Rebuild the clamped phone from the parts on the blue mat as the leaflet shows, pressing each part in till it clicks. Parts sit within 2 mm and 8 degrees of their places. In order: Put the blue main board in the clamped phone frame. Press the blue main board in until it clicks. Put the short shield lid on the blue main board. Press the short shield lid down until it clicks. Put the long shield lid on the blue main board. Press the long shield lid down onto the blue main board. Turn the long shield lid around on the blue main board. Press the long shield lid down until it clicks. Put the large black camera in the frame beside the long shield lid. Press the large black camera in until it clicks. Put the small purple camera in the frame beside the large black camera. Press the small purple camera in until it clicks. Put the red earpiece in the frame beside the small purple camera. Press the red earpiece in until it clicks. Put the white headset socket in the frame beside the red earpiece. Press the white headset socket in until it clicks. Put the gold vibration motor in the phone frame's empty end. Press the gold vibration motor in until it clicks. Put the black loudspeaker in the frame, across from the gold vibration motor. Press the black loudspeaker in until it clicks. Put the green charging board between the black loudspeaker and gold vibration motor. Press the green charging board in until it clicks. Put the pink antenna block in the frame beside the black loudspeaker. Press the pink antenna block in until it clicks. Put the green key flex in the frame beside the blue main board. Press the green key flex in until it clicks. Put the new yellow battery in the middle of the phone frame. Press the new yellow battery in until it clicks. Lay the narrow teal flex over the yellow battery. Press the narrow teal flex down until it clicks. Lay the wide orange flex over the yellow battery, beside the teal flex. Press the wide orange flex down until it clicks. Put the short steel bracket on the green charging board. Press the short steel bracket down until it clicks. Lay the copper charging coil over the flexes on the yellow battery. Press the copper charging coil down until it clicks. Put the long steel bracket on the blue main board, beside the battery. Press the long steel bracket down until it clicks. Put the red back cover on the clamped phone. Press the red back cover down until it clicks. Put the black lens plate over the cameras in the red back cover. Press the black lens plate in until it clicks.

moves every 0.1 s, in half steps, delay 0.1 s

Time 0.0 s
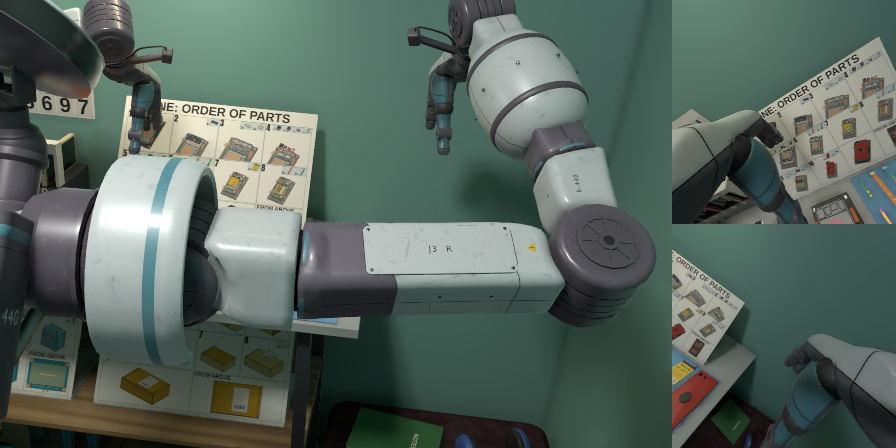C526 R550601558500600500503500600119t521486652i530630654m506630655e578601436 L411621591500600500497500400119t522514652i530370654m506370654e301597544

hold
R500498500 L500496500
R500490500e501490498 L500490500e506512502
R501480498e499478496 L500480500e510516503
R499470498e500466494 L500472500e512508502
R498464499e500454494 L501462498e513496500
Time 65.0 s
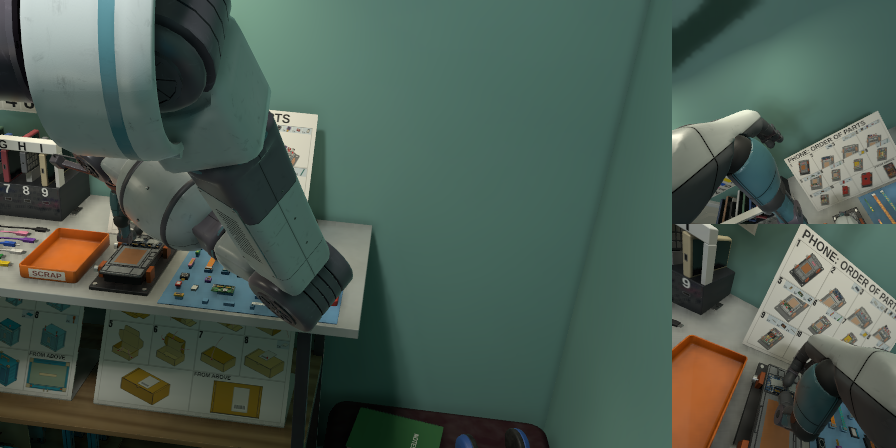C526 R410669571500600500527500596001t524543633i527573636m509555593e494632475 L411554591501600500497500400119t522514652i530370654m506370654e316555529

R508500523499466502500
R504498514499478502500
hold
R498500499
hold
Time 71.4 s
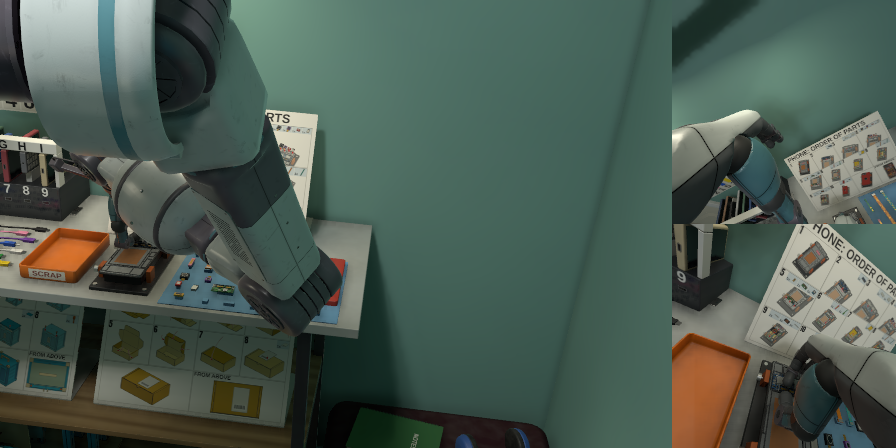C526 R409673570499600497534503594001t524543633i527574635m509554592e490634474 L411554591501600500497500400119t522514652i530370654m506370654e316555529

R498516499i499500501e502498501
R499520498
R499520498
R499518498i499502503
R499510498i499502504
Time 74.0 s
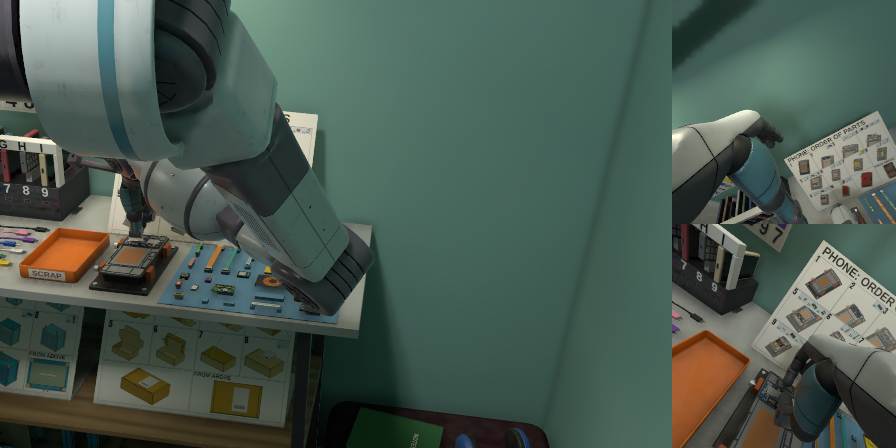C526 R412668575500600499505501600002t524542634i527574636m509555592e501627477 L411554591501600500497500400119t522514652i530370654m506370654e316555529

R494508500
R488514498
R490518497502498501500
R496518499
R498516499
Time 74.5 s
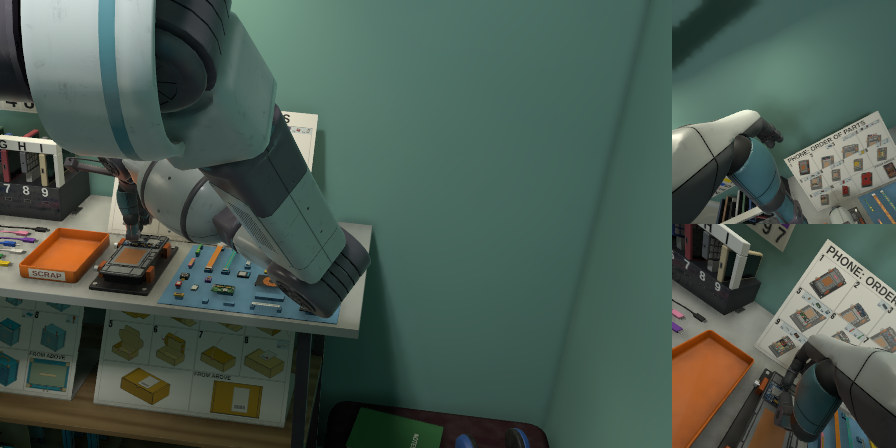C526 R410671575500600500504500600002t524542634i527574636m509555592e499628476 L411554591501600500497500400119t522514652i530370654m506370654e316555529

R500512500
R500508500
R500504500
hold
hold
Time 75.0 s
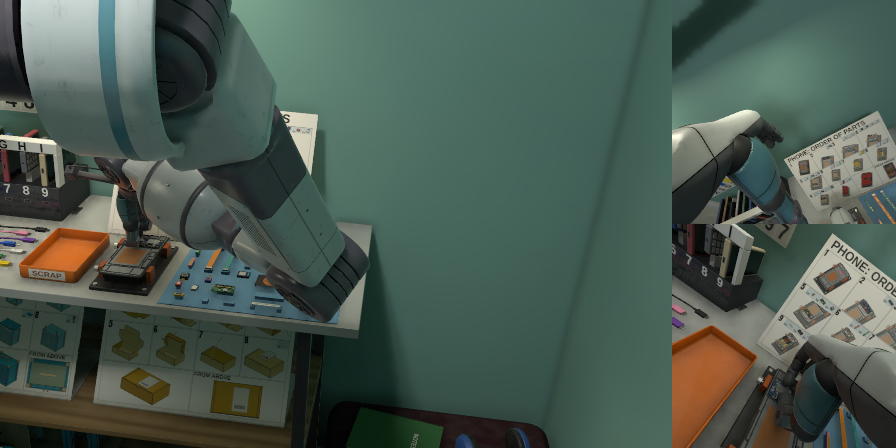C526 R410673575500600500504500600002t524542634i527574636m509555592e499629476 L411554591501600500497500400119t522514652i530370654m506370654e316555529

Rt500504500i500496500
Rt500506500i500495500
Ri501495500
Rt500504500i500500499
Rt501501498i501497498
Rt501503497i501495497m500500496
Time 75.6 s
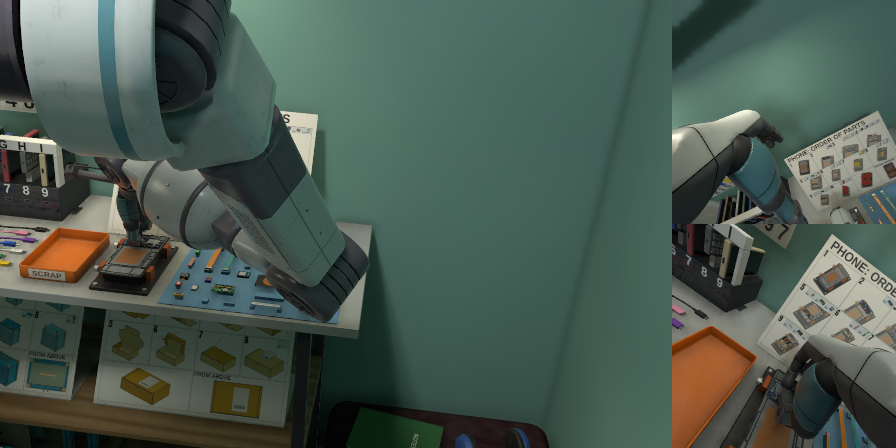C526 R410673575500600500504500600000t524546634i527573636m509555592e499629476 L411554591501600500497500400119t522514652i530370654m506370654e316555529

R500502500t501502498
Rm500500496
Rm500500496
Rm500500496
Rm500500496
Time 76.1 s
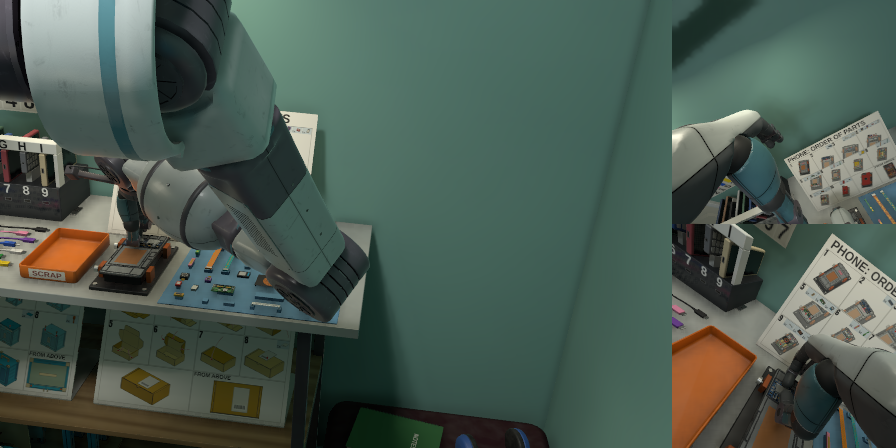C526 R410673575500600500504500600000t524545633i527572636m509555586e499629476 L411554591501600500497500400119t522514652i530370654m506370654e316555529

R499500498498510499500m500500496
R499500498498526499500
R499502498500528500500
hold
hold
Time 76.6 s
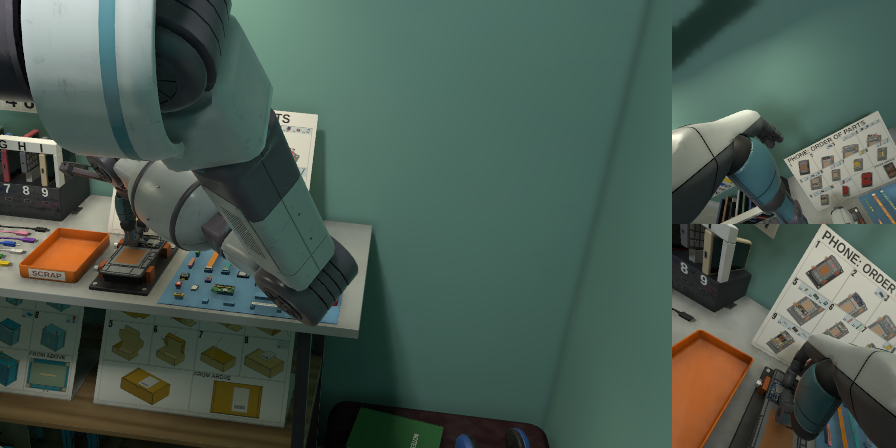C526 R410673575500600500518500598000t523545633i527572636m509555582e494631476 L411554592501600500497500400119t522514652i530370654m506370654e316555529

hold
hold
hold
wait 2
R501502498500508500500
R501502498500516500500
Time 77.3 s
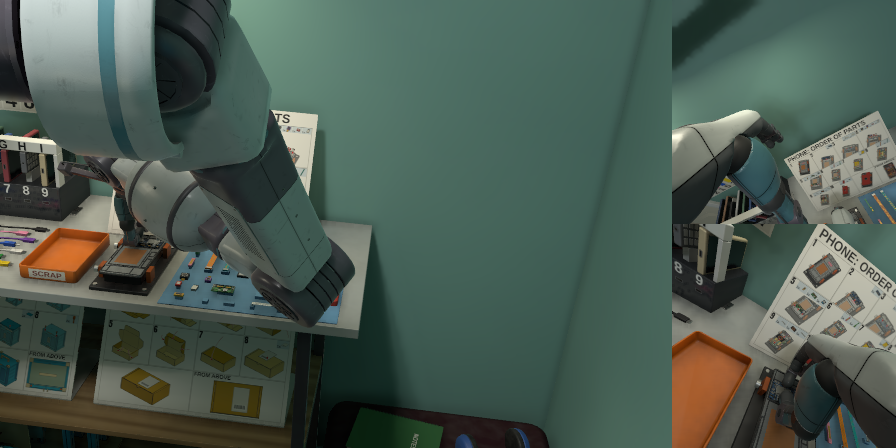C526 R410673575500600500519500598000t523545633i527572636m509555582e494631476 L411554591501600500497500400119t522514652i530370654m506370654e316555529

R499502498498518499500
R499502498498516499500
R499502498500510500500
Re501498502
R501502496
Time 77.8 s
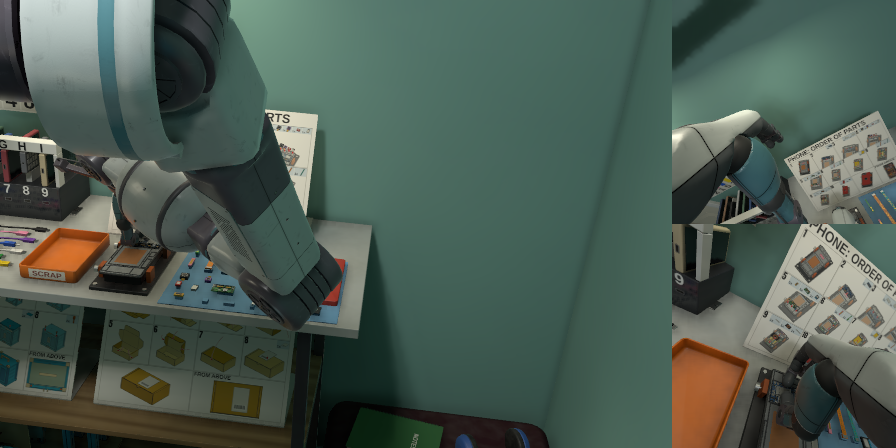C526 R409673575499600499531501595000t522544634i527572636m509555582e489633475 L411554591501600500497500400119t522514652i530370654m506370654e316555529

hold
Rt503503499i500497499m500500499
Rt501501500i500499500
Rt500499500i500501500m500500501
R501502498m500500501
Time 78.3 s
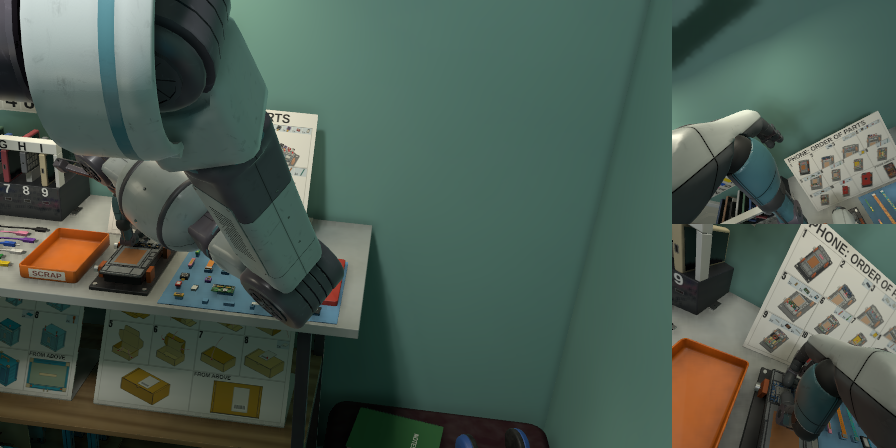C526 R409673575500600499531501595000t522544634i527573636m509555581e490632476 L411554592501600500497500400119t522514652i530370654m506370654e316555529

Rt500498500
hold
R500498500t500499500
R500494500
R499490498
R499490491498500499500
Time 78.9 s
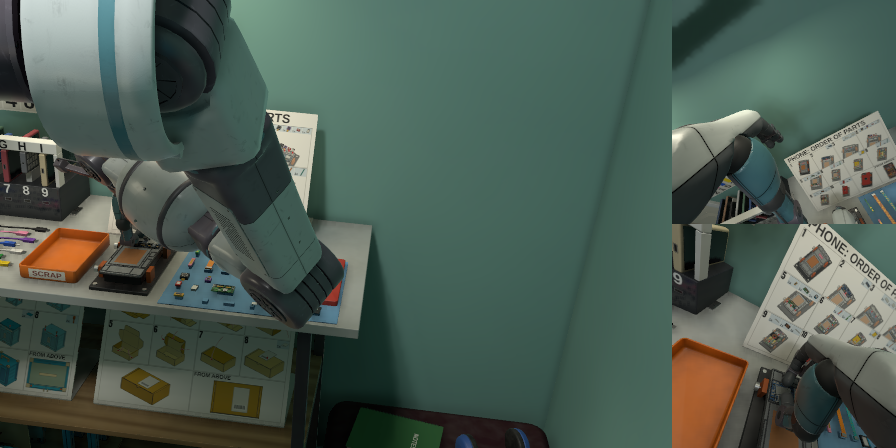C526 R410673575500600499531501595001t522542634i527574636m509555582e490632476 L411554591501600500497500400119t522514652i530370654m506370654e316555529

R499494483496500501500t501500500m500500504
R498498479m500500507
R498502480496500501500t501501500m500500507
R497506489t501501500m499500506
R499510498m499500504
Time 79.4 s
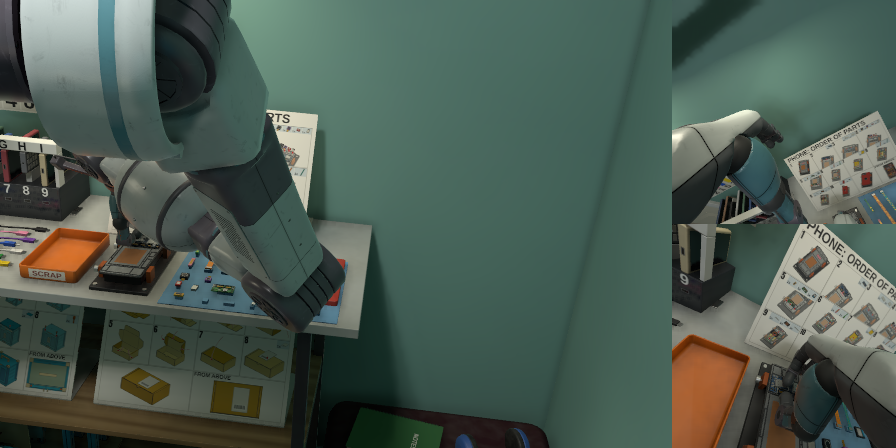C526 R409671570499600496531504595001t523543634i527574636m509554589e490633475 L411554591501600500497500400119t522514652i530370654m506370654e316555529

R500514500
R500514500
R499518498i499500500
R499522498i499501501
R499522498
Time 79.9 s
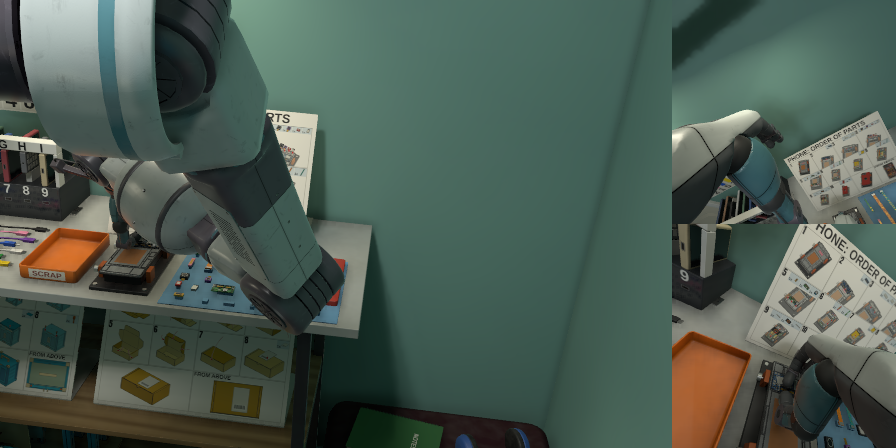C526 R409673571499600497532503595000t524543634i527572634m508554592e490634474 L411554591501600500497500400119t522514652i530370654m506370654e316555529

Ri499502503
R499510496
R499502496i498503505
R501492496498500499500
R503482497501500498500
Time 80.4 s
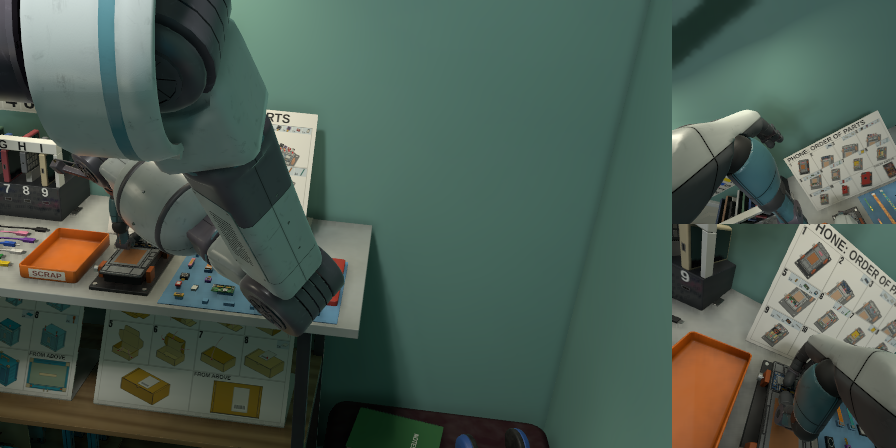C526 R409673571499600497531503595000t524543634i527573634m508554592e490634474 L411554591501600500497500400119t522514652i530370654m506370654e316555529

R507480496502500499500e511492503
R507482496504500499500i500499499m500500501
R505492497i500499498
hold
hold
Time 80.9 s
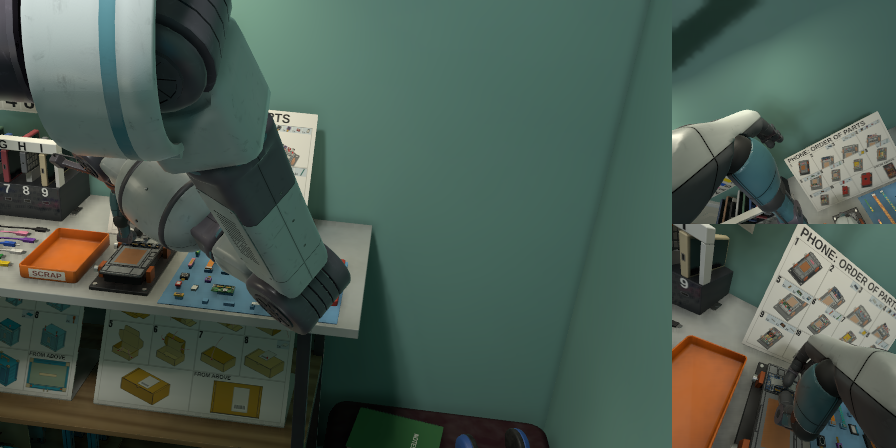C526 R410669569499600500531501595000t524543634i527574636m508554593e492633474 L411554591501600500497500400119t522514652i530370654m506370654e316555529

hold
hold
hold
R503498511500484500500t500499500i500501500
R506496523501468498500
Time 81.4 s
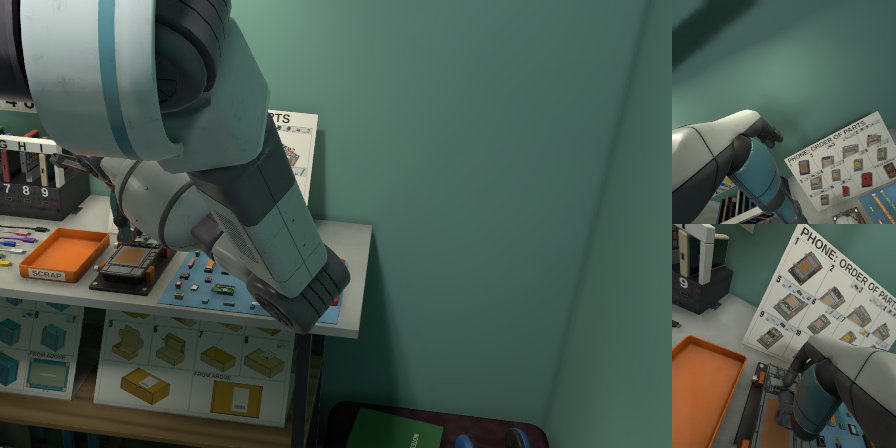C526 R410669570500600499527501596001t524543634i527574636m508554593e493632474 L411554591501600500497500400119t522514652i530370654m506370654e316555529

R508496528500462500500
R508500523499466502500
R506500514501480502500
hold
R498500499500498500500
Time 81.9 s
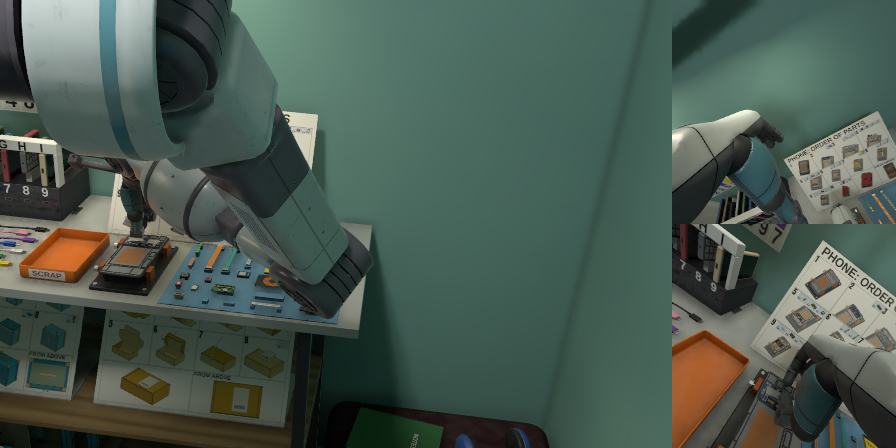C526 R412668575500600500504500600002t524542634i527575636m508554593e500628476 L411554591501600500497500400119t522514652i530370654m506370654e316555529

hold
R500500500
hold
hold
hold
